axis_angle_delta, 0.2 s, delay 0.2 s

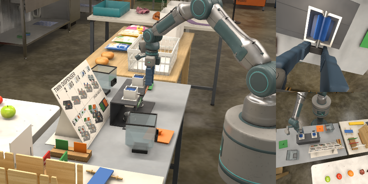R 624 -304 147, 0 0 -100, 16 -99 0, 34. Base. Camera -29 1536 888, 34 -86 -38, -92 -38 4

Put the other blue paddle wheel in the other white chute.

position: -0.2 0.1 -0.1; rotation: -0.64 -0.14 -0.76 2.1; gripper: 0.0
base: 0.0 0.0 0.0
